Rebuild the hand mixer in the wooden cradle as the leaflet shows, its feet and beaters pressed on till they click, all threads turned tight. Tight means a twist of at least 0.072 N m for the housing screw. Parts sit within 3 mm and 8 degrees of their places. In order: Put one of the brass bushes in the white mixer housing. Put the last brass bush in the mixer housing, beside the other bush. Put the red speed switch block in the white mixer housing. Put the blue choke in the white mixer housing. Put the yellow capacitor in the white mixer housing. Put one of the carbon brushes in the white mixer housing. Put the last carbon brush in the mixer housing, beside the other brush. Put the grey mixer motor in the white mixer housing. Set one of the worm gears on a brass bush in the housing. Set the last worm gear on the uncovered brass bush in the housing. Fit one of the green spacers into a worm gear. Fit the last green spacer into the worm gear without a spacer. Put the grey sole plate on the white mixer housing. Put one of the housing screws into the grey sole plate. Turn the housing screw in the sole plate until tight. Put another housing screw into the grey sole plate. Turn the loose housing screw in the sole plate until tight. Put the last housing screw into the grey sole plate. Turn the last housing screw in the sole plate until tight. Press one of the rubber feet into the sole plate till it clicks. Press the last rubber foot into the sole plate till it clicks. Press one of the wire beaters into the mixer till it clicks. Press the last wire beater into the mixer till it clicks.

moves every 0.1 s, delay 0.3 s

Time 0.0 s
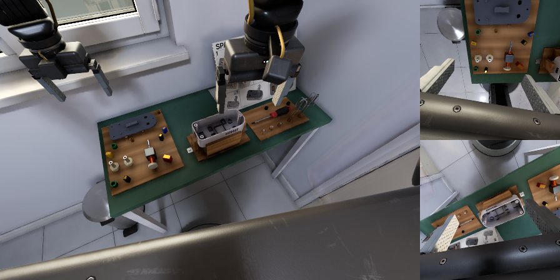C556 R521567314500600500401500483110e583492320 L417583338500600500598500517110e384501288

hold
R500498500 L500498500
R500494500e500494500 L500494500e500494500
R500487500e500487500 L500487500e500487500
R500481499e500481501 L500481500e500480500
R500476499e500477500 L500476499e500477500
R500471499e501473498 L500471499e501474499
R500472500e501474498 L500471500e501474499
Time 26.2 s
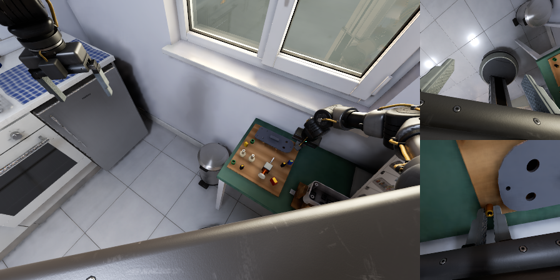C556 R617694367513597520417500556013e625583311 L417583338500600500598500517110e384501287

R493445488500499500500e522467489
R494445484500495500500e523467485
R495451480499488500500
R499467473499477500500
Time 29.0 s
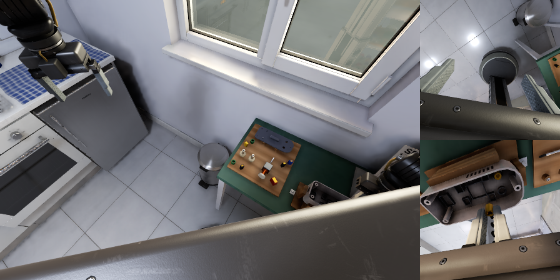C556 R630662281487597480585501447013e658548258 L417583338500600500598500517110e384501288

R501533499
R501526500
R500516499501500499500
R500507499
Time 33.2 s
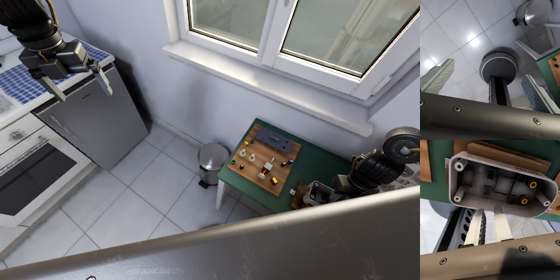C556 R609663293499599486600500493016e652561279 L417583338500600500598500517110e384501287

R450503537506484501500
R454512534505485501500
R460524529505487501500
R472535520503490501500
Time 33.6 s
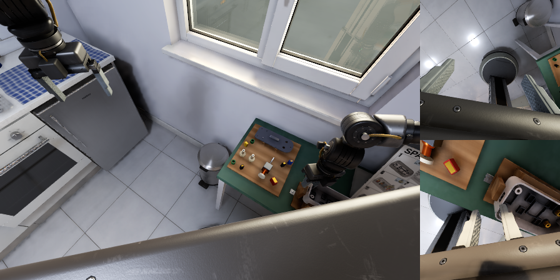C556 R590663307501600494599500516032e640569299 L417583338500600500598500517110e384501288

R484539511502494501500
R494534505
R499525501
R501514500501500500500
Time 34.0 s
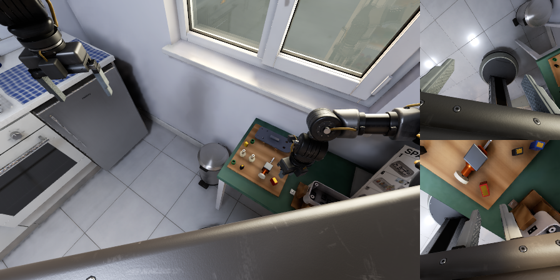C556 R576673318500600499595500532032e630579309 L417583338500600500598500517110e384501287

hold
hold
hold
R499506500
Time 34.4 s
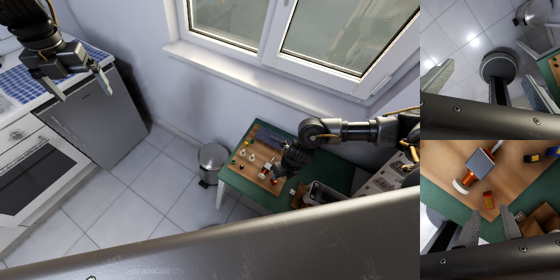C556 R575682318500600500594500533032e628583308 L417583338500600500598500517110e383501287

R499512500500501500500
R499521500500502500500
R499525500
R499522500
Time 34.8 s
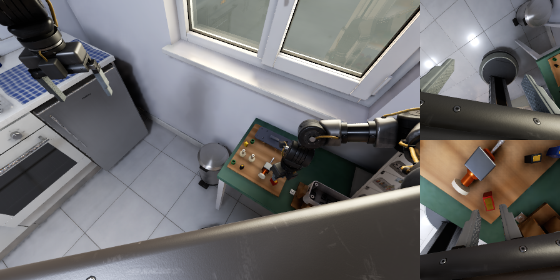C556 R575684319500600500594500533032e627584308 L417583338500600500598500517110e384501288

R500515500
hold
hold
hold
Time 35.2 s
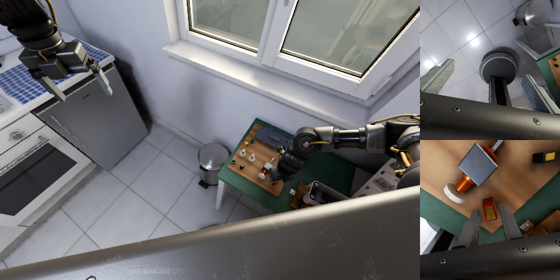C556 R574693319500600500595500531032e625589308 L417583338500600500598500517110e384501287

R500500500500500500477
hold
hold
hold
hold
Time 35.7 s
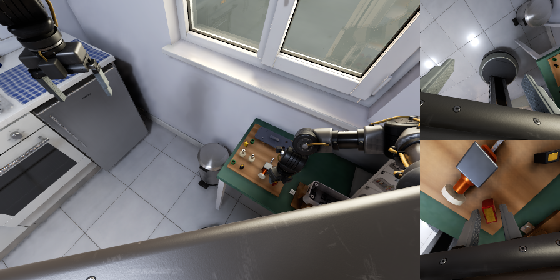C556 R575693319500600500595500531029e625589307 L417583338500600500598500517110e384501288

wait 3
R500495500
R500488500
R500475500
R500465500e507479505
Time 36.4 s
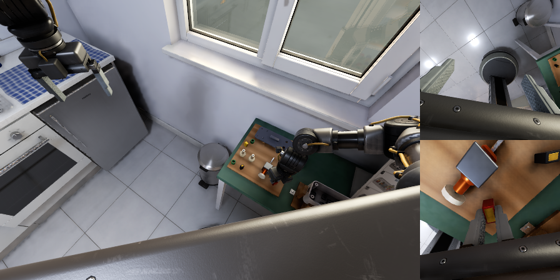C556 R574693319500600500595500531017e625589307 L417583338500600500598500517110e384501287

R500455500e508473507
R501449499499501500500
R504447497499504500500
R510451494500508500500e513468498
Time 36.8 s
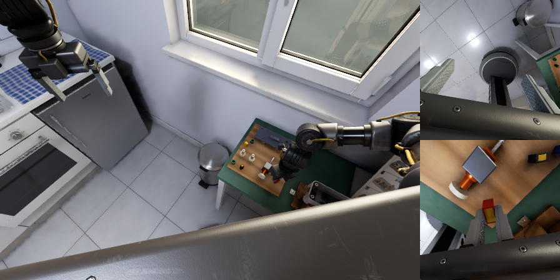C556 R575683319500600501595500531017e628582309 L417583338500600500598500517110e384501288

R520464488500515500500e519469489
R529479482499523500500e524476478
R536491478499529500500
R540497477499531500500
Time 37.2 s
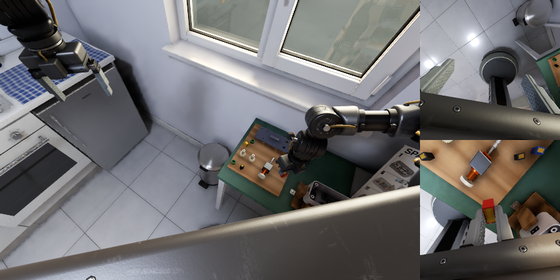C556 R577663317500600501597500524017e634570307 L417583338500600500598500517110e384501287

R541500476500532500500
R540500476500532500500
R537502478500530500500
R532506481500526500500
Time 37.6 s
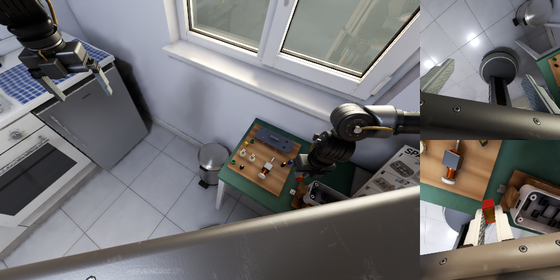C556 R591659309500600500599500486017e646564292 L417583338500600500598500517110e384501287

R523517487500518500500
R514527492500511500500
R507532497500505500500
R502531499
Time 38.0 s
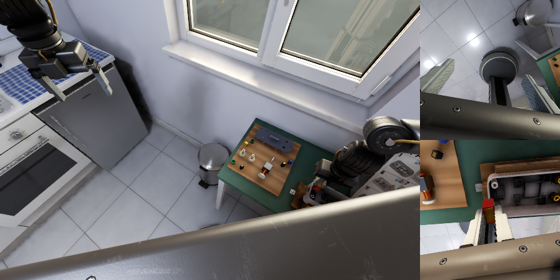C556 R605661301500600500586500450017e653559278 L417583338500600500598500517110e384501288

R500523500
R500515499
R500507499
hold
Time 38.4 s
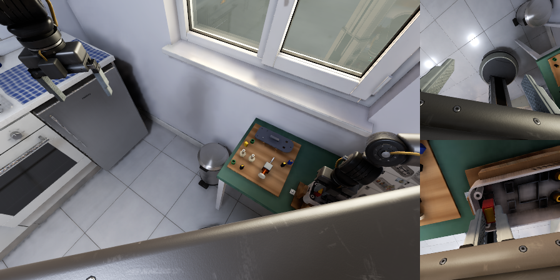C556 R607673299500600500583500444017e651564280 L417583338500600500598500517110e384501287

hold
hold
hold
hold
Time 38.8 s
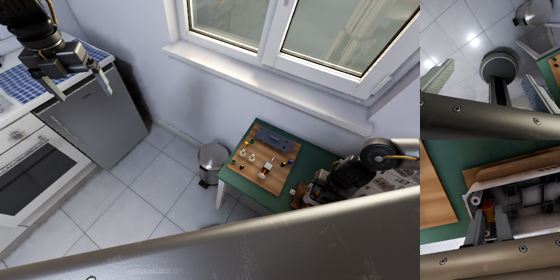C556 R607676299500600500583500444017e651565281 L417583338500600500598500517110e384501287

R499501500
R499503500
R499504500
R500504500
R500504500
R500504500
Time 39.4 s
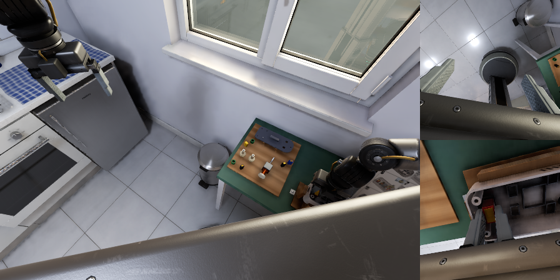C556 R607676299500600500583500444017e651565281 L417583338500600500598500517110e384501288

R500504500500501500500
R500504500
hold
R500500500
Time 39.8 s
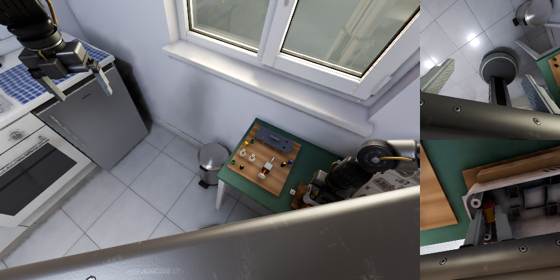C556 R607678299500600500583500444017e650566282 L417583338500600500598500517110e384501287

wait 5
R500500500500500500510
R500500500500500500503
hold
R499497500
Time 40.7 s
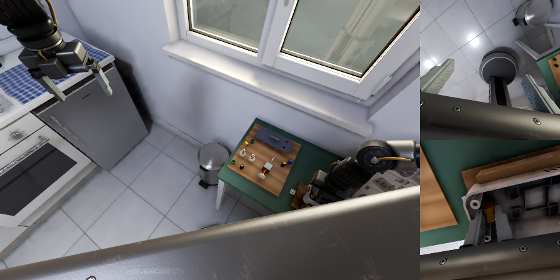C556 R607678299500600500582500443017e650566282 L417583338500600500598500517110e384501287

R499492499
R500483500
R500475500
R500469503500502500500
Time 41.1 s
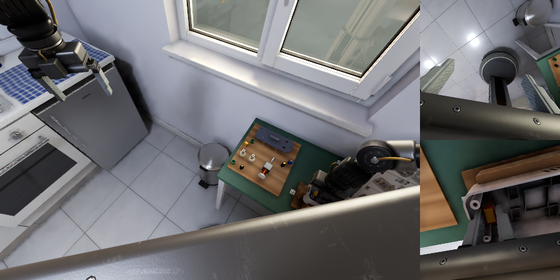C556 R607678299500600500582500443020e650566281 L417583338500600500598500517110e384501287

R498467508500506500500
R497475519500514500500
R494487530500523500500
R493496540499529500500
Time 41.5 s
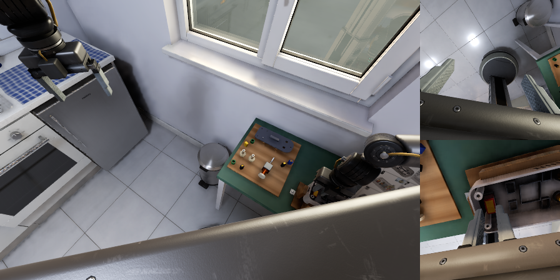C556 R607668300500600501582500442020e652561278 L417583338500600500598500517110e384501288

R492500544499532500506
R492500545500533500500
R492500545500534500500
R492501544500533500500e482506530
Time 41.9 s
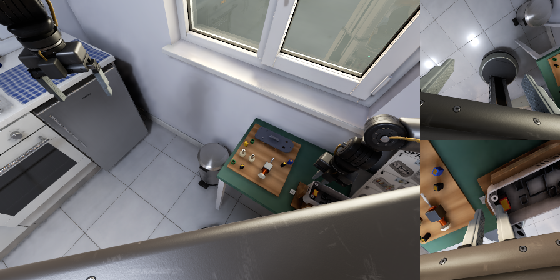C556 R605663313500600500559500420020e649563286 L417583338500600500598500517110e384501288

R492504544500533500500
R493514540500530500500
R495527534500525500500
R496536524500518499500
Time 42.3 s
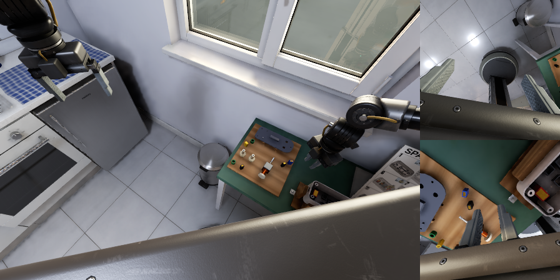C556 R602663330500600500518500402026e642566298 L417583338500600500598500517110e384501288

R498539513501510499500
R499532504
R501523500501501500500
R501512499
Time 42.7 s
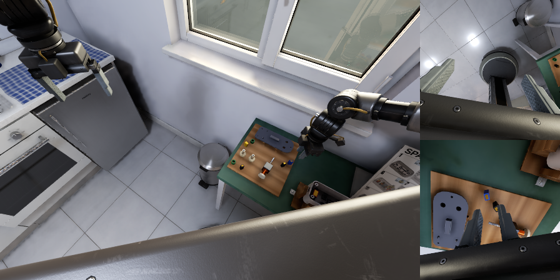C556 R600674342500600499486499401026e635573305 L417583338500600500598500517110e384501287

hold
hold
hold
R499506500
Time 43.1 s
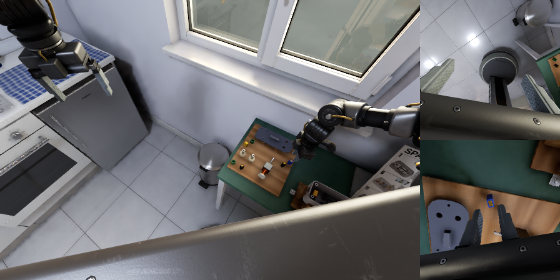C556 R600682343500600500484500401026e633577306 L417583338500600500598500517110e384501288

R499513499
R499522499
R500526500
R499523500
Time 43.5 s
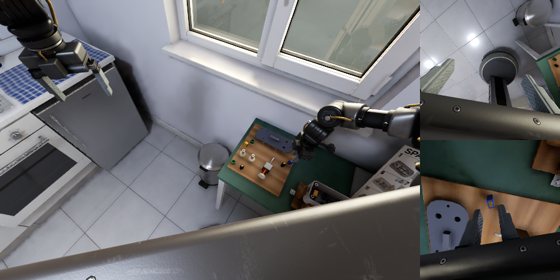C556 R600684343500600500485500401026e632578306 L417583338500600500598500517110e384501288

R500516500
R500508499
hold
hold
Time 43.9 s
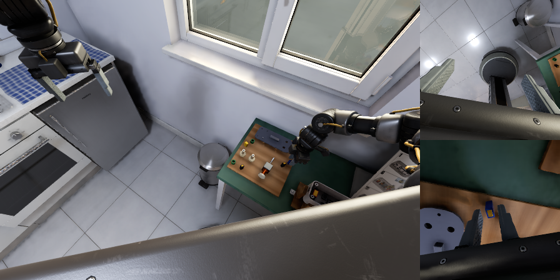C556 R599693343500600500484500401026e629583307 L417583338500600500598500517110e384501287

R500499500500500500474
hold
R500500501
hold
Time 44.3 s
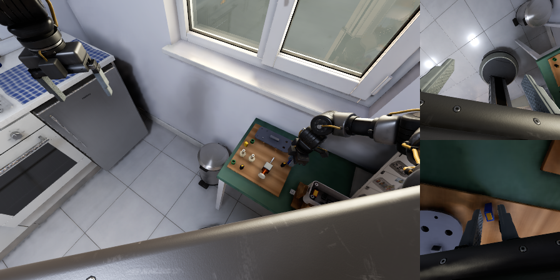C556 R599694343500600500484500401026e629584307 L417583338500600500598500517110e384501288

R500500500
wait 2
R500495500
R500488500e504490501
R500476500
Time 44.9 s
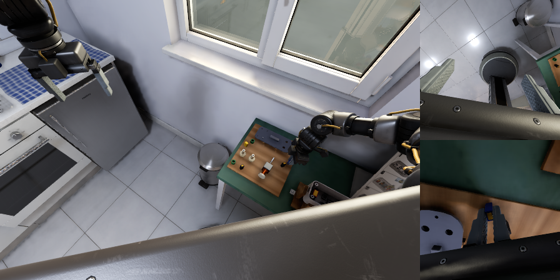C556 R599694343500600500485500401011e629584307 L417583338500600500598500517110e384501287

R500465499
R500454500
R500448499
R502447494499497500500
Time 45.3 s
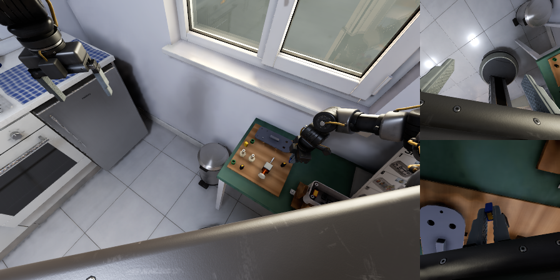C556 R600686342500600500484500401011e632578306 L417583338500600500598500517110e384501287

R505451487499493500500
R511464473499486500500
R516478461500481500500
R520491452500476500500
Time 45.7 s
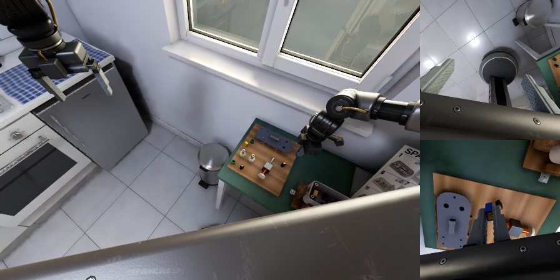C556 R600665340500600500488500401011e639568302 L417583338500600500598500517110e384501287

R521498448500474500500
R521500447499473500500
R521500447499474500500
R520500448500474500500
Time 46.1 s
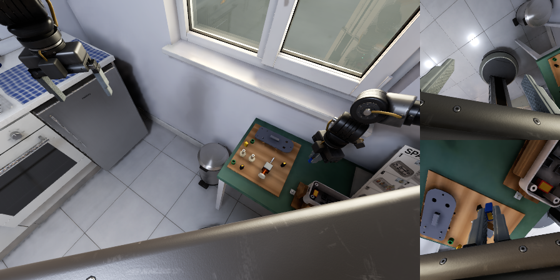C556 R607660324500600501518501402011e648562288 L417583338500600500598500517110e384501288

R521500447500474500500
R521500447500473500500
R521500447500473500500
R519502451500475500500e507479459 Le500500500
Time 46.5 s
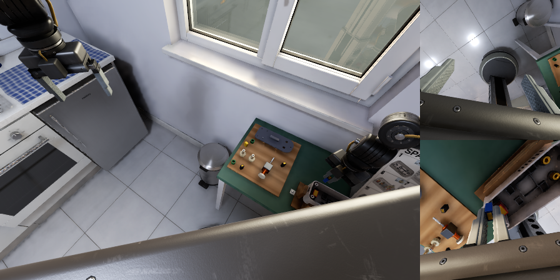C556 R615660303500600500552500414011e655556271 L417583338500600500598500517110e384501287

R517505458500479500500
R512516470500484501500
R508527481500490500500
R504533491500495500500
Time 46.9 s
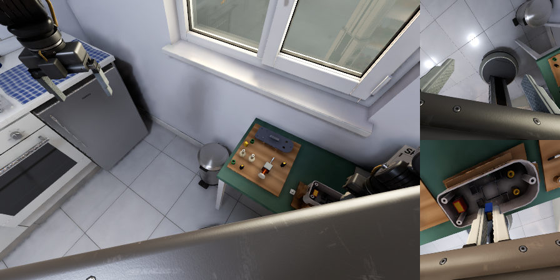C556 R623661284500600501577500436011e658547256 L417583338500600500598500517110e384501288

R501532498
R500524500
R500515500
R500506499
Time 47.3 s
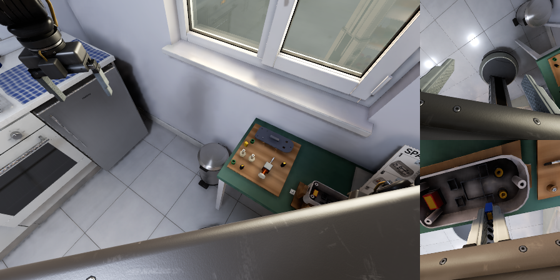C556 R625672279500600500583500444011e657551260 L417583338500600500598500517110e384501287

hold
R500500499
hold
hold
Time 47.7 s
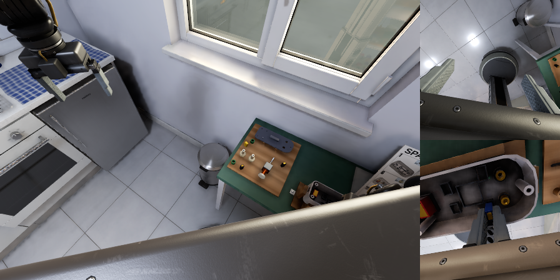C556 R625676279500600501583500444011e657554263 L417583338500600500598500517110e384501288

R500501500
R500502500
R500503500
R500504500
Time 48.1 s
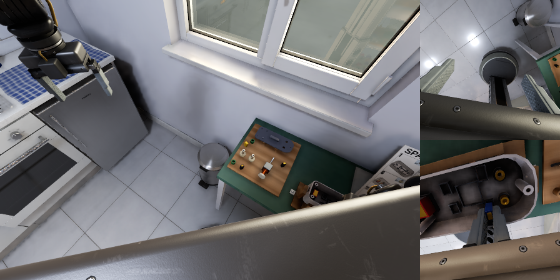C556 R625677278500600500583500444011e657554263 L417583338500600500598500517110e384501287

R500504500
R500504500
R500504500
R500504500
